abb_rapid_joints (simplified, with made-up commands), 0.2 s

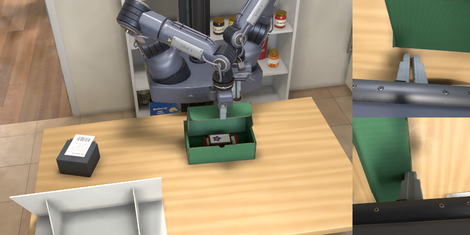R joints -3 46 38 92 -46 71 -26, 457 -18 224, 0 0 -100, 100 -9 0, 0. L joints -22 21 17 135 -47 39 71, 299 70 185, 18 -1 -98, -10 -99 -1, 5. Torso joints 591. Base. Camera 1670 -325 1218, -78 10 -62, 16 99 -5
T_ROB_R: MoveAbsJ [-3.2,45.7,38.3,91.6,-45.8,71.2,-26.1], v10, fine, tool0;
T_ROB_R: g_MoveTo 0.0;
T_ROB_L: MoveAbsJ [-22.2,21.1,16.8,134.8,-47.3,39.1,71.2], v10, fine, tool0;
T_ROB_L: g_MoveTo 5.1;
Set_torso [591.1];
Set_base [0.0,0.0,0.0];

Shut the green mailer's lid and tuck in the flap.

T_ROB_R: MoveAbsJ [-2.9,47.2,37.1,92.5,-47.1,68.9,-25.6], v100, fine, tool0;
T_ROB_R: g_MoveTo 0.5;
T_ROB_L: MoveAbsJ [-37.5,29.7,10.7,134.6,-65.6,34.6,99.1], v400, fine, tool0;
T_ROB_L: g_MoveTo 0.1;
Set_base [0.1,0.0,0.0];
